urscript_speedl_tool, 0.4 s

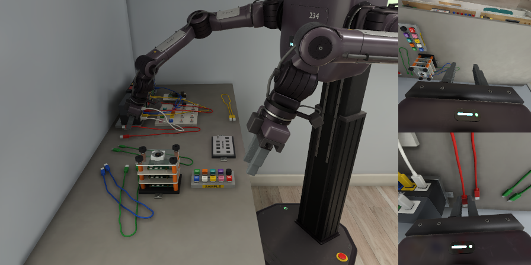R -320 594 1204, -41 91 8, 3 10 -99, 13. L 105 392 583, -38 93 0, 0 -1 -100, 40. Base. Camera 640, -1 47 88, 100 3 0

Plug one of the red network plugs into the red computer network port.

speedl(in_tool([0.115, 0.008, -0.214, -0.12, 0.06, -0.04]), a=5) # right
rq_move(254) # right
speedl(in_tool([0.001, -0.001, -0.001, 0.00, 0.00, 0.00]), a=5) # left
rq_move(162) # left
set_base([0.000, 0.000, 0.000])
